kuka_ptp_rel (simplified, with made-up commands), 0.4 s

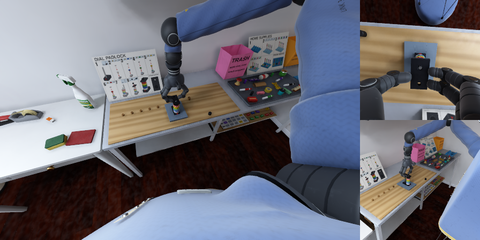R joints 114 30 -116 116 -69 12 78, 683 -107 123, 1 1 -100, -9 100 0, 34, tips 0 -30 159, 15 26 160, -15 27 160. Torso joints 629. Base. Camera 130 -20 637, 60 -13 -79, -21 -98 0

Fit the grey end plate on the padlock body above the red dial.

PTP_REL {A1 -0.68, A2 -0.09, A3 -0.16, A4 -0.09, A5 0.24, A6 -0.71, A7 -0.01}
GRIP(19.1)
